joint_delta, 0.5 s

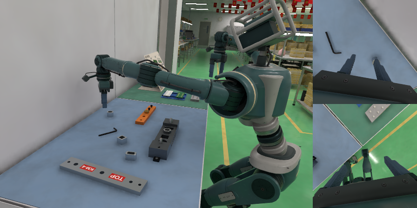R joints 128 50 -92 121 -54 101 -106, 317 -178 227, 0 0 -100, 0 -100 0, 110. L joints 104 38 -109 43 -75 92 -116, 598 412 95, 0 0 -100, 87 -49 -1, 54. Torso joints 260. Base. Camera -266 994 458, 63 -71 -33, -73 -68 5

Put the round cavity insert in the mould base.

L500499500499500500499500 B511481506
